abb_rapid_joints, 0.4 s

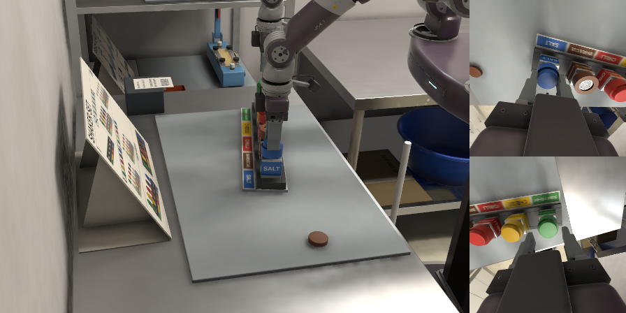R joints 2 35 26 76 1 43 0, 521 -201 154, 1 1 -100, -4 -100 -1, 56. L joints -5 44 22 68 0 45 2, 549 149 128, 1 0 -100, -4 -100 0, 40. Torso joints 750. Base. Camera 751 1356 796, -8 -86 -51, -100 8 2
T_ROB_R: MoveAbsJ [1.7,34.8,25.6,76.1,0.5,43.0,0.0], vmax, fine, tool0;
T_ROB_R: g_MoveTo 56.1;
T_ROB_L: MoveAbsJ [-4.6,44.0,22.4,68.4,0.1,44.6,2.5], vmax, fine, tool0;
T_ROB_L: g_MoveTo 40.3;
Set_torso [750.1];
Set_base [0.0,0.0,0.0];

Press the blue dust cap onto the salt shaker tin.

T_ROB_R: MoveAbsJ [1.7,35.2,25.5,75.7,0.5,43.2,0.0], vmax, fine, tool0;
T_ROB_L: MoveAbsJ [-4.5,45.4,22.4,67.5,0.1,44.2,2.3], vmax, fine, tool0;
T_ROB_L: g_MoveTo 30.8;
Set_base [-0.1,0.0,0.0];
